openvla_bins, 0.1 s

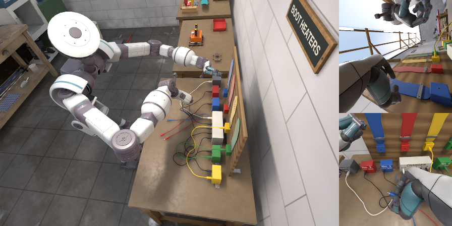R 106 -94 1309, 3 12 99, 87 48 -8, 0, tips 25 43 133, 28 69 136, 9 56 79. L 347 -257 1247, 75 46 -47, 58 -12 81, 11, tips 24 -36 133, 26 -80 136, 9 -54 93. Base. Camera 1127, -11 -62 -78

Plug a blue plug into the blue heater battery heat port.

135 126 130 133 142 151 0 128 128 128 128 128 128 128 128 128 129 124 134 132 128 131 24 128 128 128 128 128 128 128 128 128 128 128 128
